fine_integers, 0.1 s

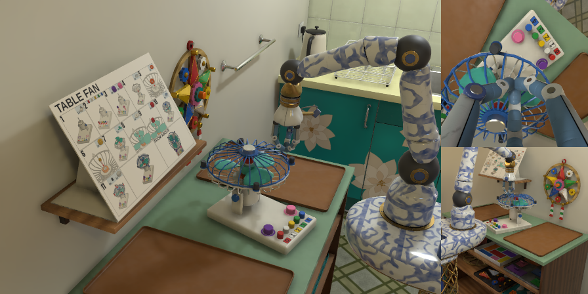R 454 16 281, 0 0 -100, -5 100 0, 0, tips 0 -8 146, 7 4 146, -7 4 146. Base. Camera 96 1341 1007, 35 -81 -47, -91 -41 2
45375,1616,28057,-780,31383,-50,0,0,-767,14595,658,390,14581,-672,415,14556,0,0,0

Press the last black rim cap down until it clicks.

46690,7048,29042,-794,31399,-5,0,0,-442,14413,345,170,14339,-371,251,14368,-2,-6,-1
